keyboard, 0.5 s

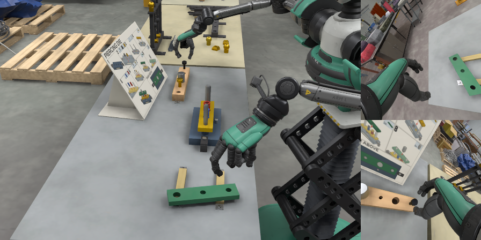R 22 684 1760, 0 100 -1, -92 1 38, 38, tips 15 20 124, 23 73 125, 7 73 125, -10 40 66, -21 40 59. L 130 566 744, 0 100 -1, 94 0 33, 66, tips 15 -6 125, 24 -87 125, 6 -87 126, -10 -40 66, -22 -39 59. Base. Camera 782, 0 51 86, 100 0 0

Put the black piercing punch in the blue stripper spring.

R> f1 L> x1
